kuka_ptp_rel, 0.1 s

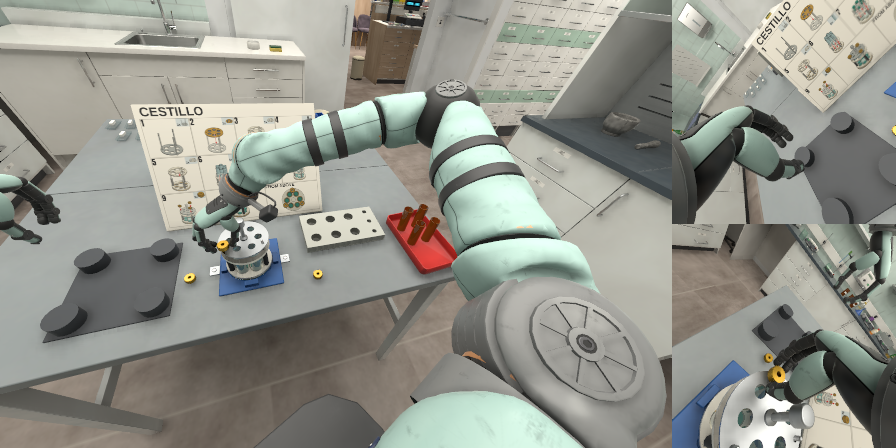R joints 103 63 -95 107 119 -41 -2, 494 -79 115, 0 0 -100, 34 94 0, 22, tips 12 22 104, 21 57 106, 5 57 105. L joints 119 62 -104 98 103 -54 60, 587 136 202, 0 0 -100, -94 34 0, 28, tips 13 -19 105, 20 -59 106, 5 -60 106. Torso joints 223. Base. Camera 140 -52 498, 52 -47 -71, -60 -79 9

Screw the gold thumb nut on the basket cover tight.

R: GRIP(2.6)
